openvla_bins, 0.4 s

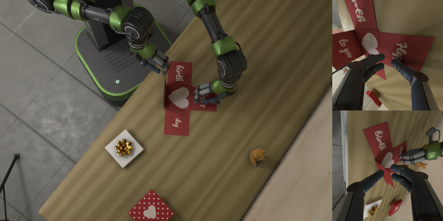R -19 -144 1245, 53 52 67, 78 2 -63, 14, tips 0 -16 146, 12 15 146, -12 15 146. L 130 -40 1308, -59 37 72, 80 35 49, 13, tips 0 16 146, 12 -15 146, -12 -15 146. Base. Camera 1281, 1 -25 -97

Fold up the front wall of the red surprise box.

144 116 147 150 153 172 29 128 128 128 128 128 128 128 128 128 125 126 124 128 128 128 86 128 129 127 128 128 128 128 128 128 128 128 128
